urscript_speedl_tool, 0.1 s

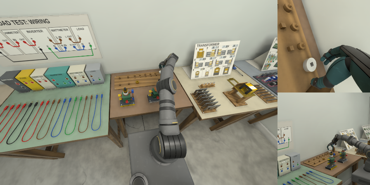R 233 569 727, 24 96 13, -48 0 88, 47, tips 13 10 105, 20 69 105, 5 69 105. Base. Head -10 52. Camera 614, 0 79 61, 100 0 0

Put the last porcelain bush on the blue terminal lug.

speedl(in_tool([0.024, 0.021, 0.021, 0.00, 0.00, 0.00]), a=5)
rq_move(107)
set_thumb([0.000, 0.000, 0.000])
set_index([0.000, 0.000, 0.000])
set_middle([0.000, 0.000, 0.000])
set_base([0.000, 0.000, 0.00])
set_head([0.00, 0.00])
